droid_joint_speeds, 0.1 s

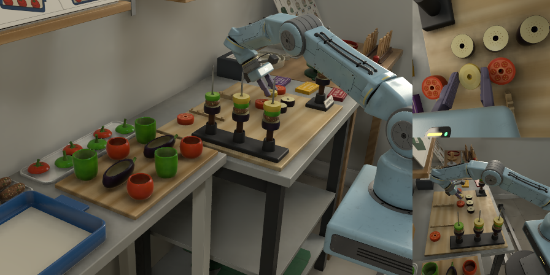R joints 24 67 -11 47 -51 124 -72, 561 -320 53, -62 2 -79, 3 100 0, 40. Torso joints 465. Camera -20 1098 636, 45 -78 -45, -86 -51 2

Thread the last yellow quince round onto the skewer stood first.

[-0.07, -0.51, -0.01, 0.52, 0.32, 0.07, 0.58, 0.46, -0.001]
